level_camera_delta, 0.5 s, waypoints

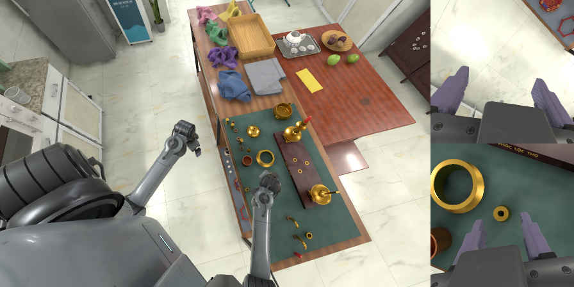R 295 886 157, 34 88 33, 70 0 -72, 52. L -123 812 295, 0 100 0, 70 0 -72, 94. Base. Camera 977, 0 93 37, 100 0 0

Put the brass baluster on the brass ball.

R514550515500500500500 L500500500 B500500500
